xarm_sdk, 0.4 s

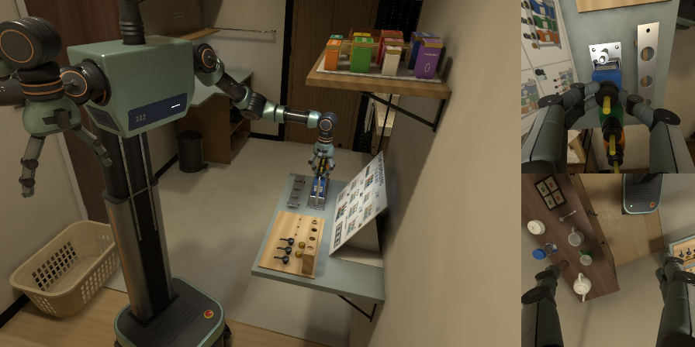R 331 -395 551, 0 0 -100, 0 100 0, 126, tips 0 -75 146, 12 74 147, -12 74 147. L 454 555 154, 0 0 -100, -98 -18 0, 24, tips 0 21 146, 12 -19 146, -12 -20 147. Base. Camera 940 -649 882, -48 72 -51, 82 57 3
right.set_servo_cartesian([330.8, -395.1, 550.8, 180.0, -0.1, -180.0])
right.set_gripper_position(850)
right.move_thumb(0.0, -74.9, 145.6)
right.move_index(11.5, 73.6, 146.7)
right.move_middle(-11.5, 73.6, 146.7)
left.set_servo_cartesian([453.8, 555.3, 153.6, 179.9, 0.3, -79.9])
left.set_gripper_position(160)
left.move_thumb(0.0, 21.2, 145.5)
left.move_index(11.5, -18.8, 146.3)
left.move_middle(-11.5, -20.5, 146.6)
base.move(0.0, 0.0, 0.0)

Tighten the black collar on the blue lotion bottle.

right.set_servo_cartesian([330.5, -395.8, 550.5, 180.0, -0.1, -180.0])
left.set_servo_cartesian([452.4, 556.3, 145.3, 180.1, 0.2, -119.7])
left.set_gripper_position(53)
left.move_thumb(0.0, 14.2, 143.5)
left.move_index(11.5, -16.2, 145.3)
left.move_middle(-11.5, -15.7, 145.6)
base.move(0.1, 0.0, 0.0)
